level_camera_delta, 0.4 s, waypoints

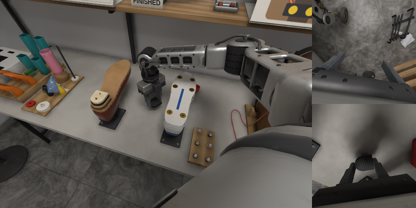R -8 484 417, 10 99 -11, 76 0 65, 51. L -542 392 -222, 0 100 0, -85 0 -52, 110. Base. Head -32 50. Camera 1310, 0 77 64, 100 0 0

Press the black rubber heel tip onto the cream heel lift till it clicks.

R491476499502505502490 B500500500 E500500
